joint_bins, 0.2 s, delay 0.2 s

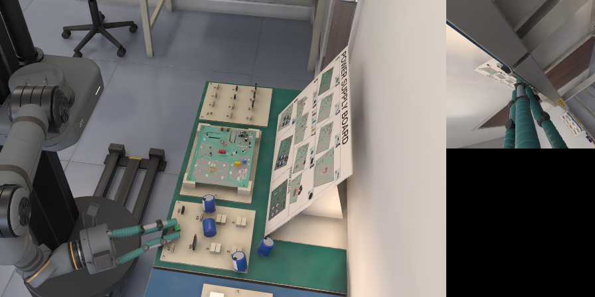R joints 61 19 79 116 41 103 -137, 444 -255 831, 88 47 -1, 0 -1 -100, 23. Torso joints 670. Base. Camera 655 -861 1775, -10 67 -73, 99 15 0

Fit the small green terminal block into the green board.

128 128 128 128 128 128 128 32 128 128 128 128
